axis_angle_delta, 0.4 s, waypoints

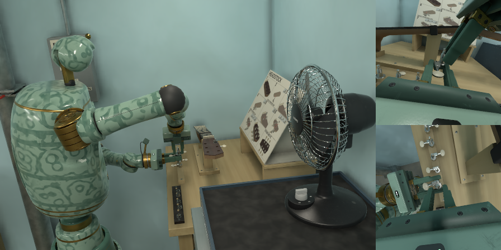R 462 13 126, 7 31 -95, 97 -24 0, 22. L 465 28 93, 97 -23 1, -23 -97 -1, 24. Base. Camera 123 -1350 735, 26 91 -33, 95 -30 -9

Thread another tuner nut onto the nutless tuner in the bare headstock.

right position: -2.9 -7.7 -0.9; rotation: -0.97 0.26 0.00 9.5
left position: 0.0 0.0 0.0; gripper: 0.0
